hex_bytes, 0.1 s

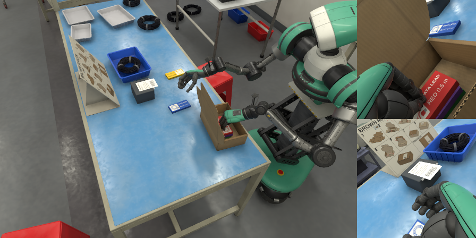R 43 895 986, -50 57 -65, -76 8 65, 41, tips 15 19 125, 21 75 125, 4 75 125, -12 76 122, -27 78 109. L 256 986 810, -22 98 4, 97 22 -14, 0, tips 14 -47 122, 22 -51 126, 4 -49 124, -13 -51 121, -28 -53 110. Base. Camera 1794, 1 76 65, 100 -1 0

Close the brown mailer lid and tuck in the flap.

80080080080080080092D800800800800800800800800800800800800800800800800800800800800800FFD800800800800800800800800800800800800800800800800800800
